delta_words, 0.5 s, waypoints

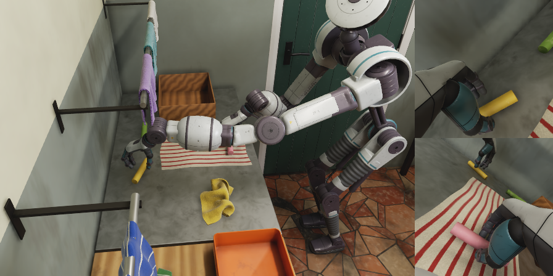R 98 1081 1405, -7 100 -1, -99 -7 -9, 24, tips 22 33 153, 30 79 154, 6 78 154. L -309 1062 1213, 1 100 0, 97 -1 -24, 55, tips 21 -20 153, 30 -95 154, 6 -96 154. Base. Camera 1913, 0 60 80, 100 1 0

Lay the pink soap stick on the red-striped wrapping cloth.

R down 1 near 1 tipaway 0 close 15t500503500i500498500m500499500 L down 6 close 8t500495500i500505500m500504500 B500500500
